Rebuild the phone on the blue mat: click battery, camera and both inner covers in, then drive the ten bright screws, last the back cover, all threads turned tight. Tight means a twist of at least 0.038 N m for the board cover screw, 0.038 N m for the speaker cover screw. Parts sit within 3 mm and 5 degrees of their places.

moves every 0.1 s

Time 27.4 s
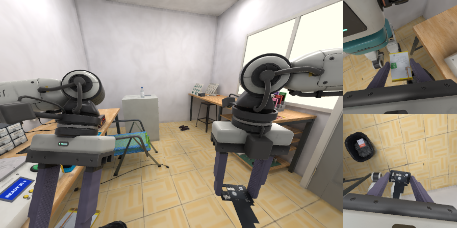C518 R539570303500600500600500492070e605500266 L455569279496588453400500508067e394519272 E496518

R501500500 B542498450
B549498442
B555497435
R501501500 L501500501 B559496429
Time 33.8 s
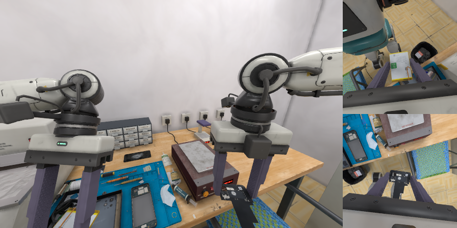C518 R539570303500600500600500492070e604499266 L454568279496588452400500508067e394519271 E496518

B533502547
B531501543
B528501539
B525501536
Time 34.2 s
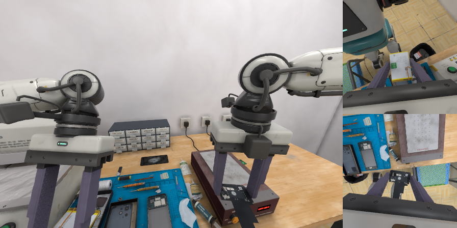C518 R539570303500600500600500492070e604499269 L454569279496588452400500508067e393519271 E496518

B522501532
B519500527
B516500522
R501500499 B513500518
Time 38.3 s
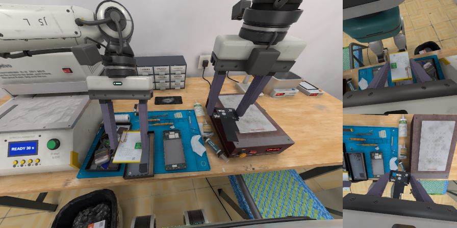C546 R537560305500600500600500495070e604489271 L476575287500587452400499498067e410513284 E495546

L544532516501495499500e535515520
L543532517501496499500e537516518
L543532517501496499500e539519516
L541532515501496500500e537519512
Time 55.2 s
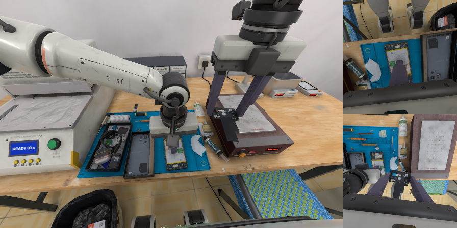C546 R537560306500600501600500495070e604489272 L503606301502600500401502488000e432512291 E495546

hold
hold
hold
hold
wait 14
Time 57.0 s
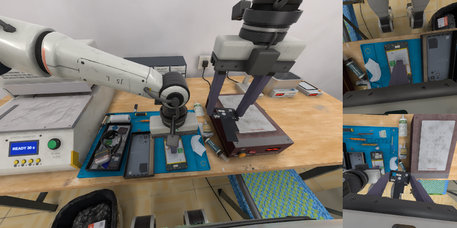C546 R537560306500600501600500495070e604489272 L503605301502600500401502488000e432512291 E495546

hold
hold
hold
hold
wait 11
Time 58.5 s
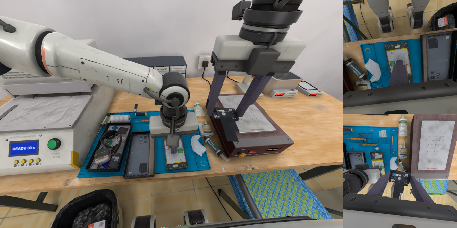C546 R537560306500600501600500495070e604489272 L503605301502600500401502488000e432512291 E495546

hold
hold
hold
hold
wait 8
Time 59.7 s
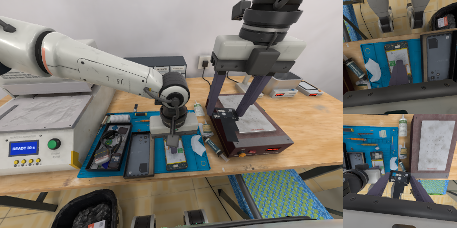C546 R537560306500600501600500495070e604489272 L503605301502600500401502488000e432512291 E495546

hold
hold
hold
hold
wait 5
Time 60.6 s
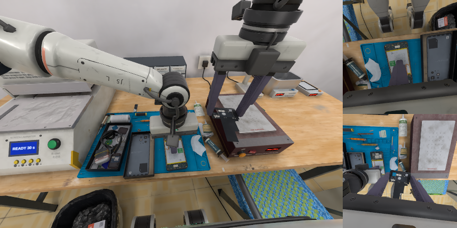C546 R537560306500600501600500495070e604489272 L503605301502600500401502488000e432512291 E495546

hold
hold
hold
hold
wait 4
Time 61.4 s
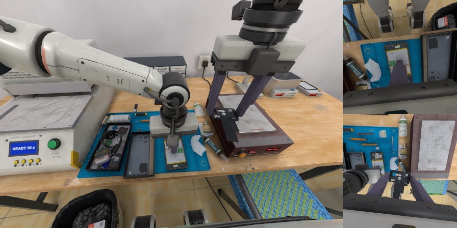C546 R537560306500600501600500495070e604489272 L503605301502600500401502488000e432512291 E495546

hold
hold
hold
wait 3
L498517497
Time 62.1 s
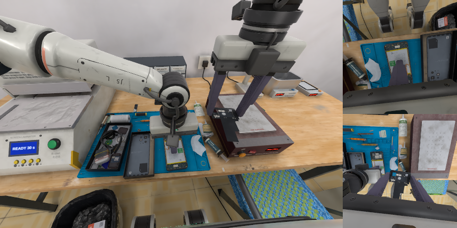C546 R537560305500600500600500495070e604489272 L503605301502600499401502488000e432512291 E495546

L499510498
L499504499
L500499500e501499500
L500494500
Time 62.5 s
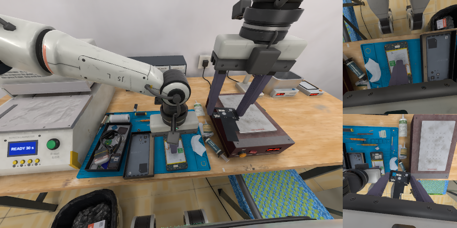C546 R537559305500600500600500495070e604489271 L503604300501600497401501489000e433512290 E495546

L499489501
L492487504
L484484508500499500517
L479476512500494500500
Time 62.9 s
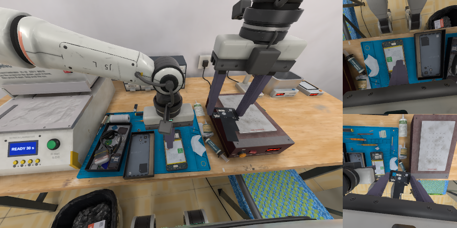C546 R537560305500600500600500495070e604489271 L498598302501600497401501487000e428509289 E495546

L476470515500486501500
L467480522501477501500
L458494529501470501500e472493487
L452501532501467501500
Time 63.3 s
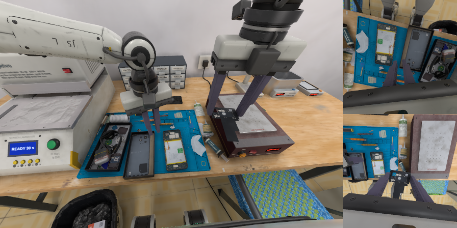C546 R537560305500600500600500495070e604489271 L482590313502600499413501451017e417505283 E495546

L453502532501467501500
L456506530501469501500
L461512526501473502500
L476518515501484502500
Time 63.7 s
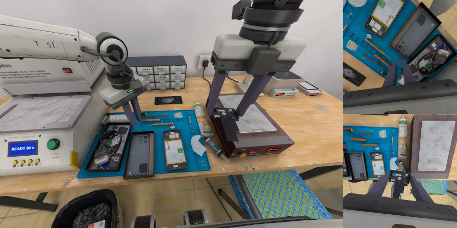C546 R537560305500600500600500495070e604489271 L465593324501600500439500421017e407507280 E495546

L492522505501494501500e500506503
L500518501e503504504
L501511500500501500500
L500506500
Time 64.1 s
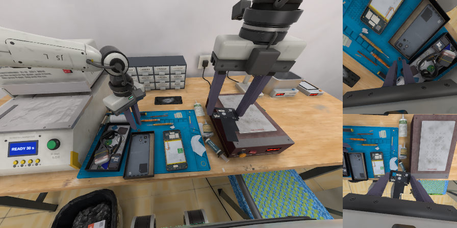C546 R537560305500600500600500495070e604489271 L463600325500600500443500418017e407509281 E495546

hold
hold
hold
L500506500
L501512500500501500500
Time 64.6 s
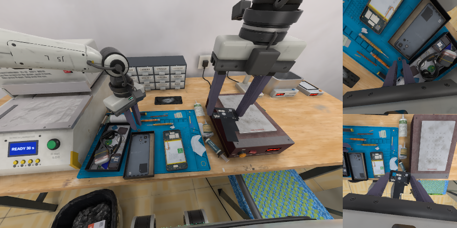C546 R537560305500600500600500495070e604489271 L463602326500600500443500418017e407510282 E495546

L501514500
L501511500500501500500
L500507499
hold
